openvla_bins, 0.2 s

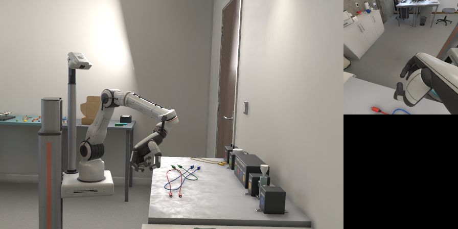R -110 257 1558, 16 87 -48, -98 18 1, 8, tips 25 45 154, 25 87 156, 9 61 105, -14 57 93, -31 55 84. Base. Camera 507, 3 -99 -11

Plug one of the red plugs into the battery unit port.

157 134 119 132 113 131 18 128 128 128 128 128 128 128 128 128 128 128 128 128 128 128 128 128 128
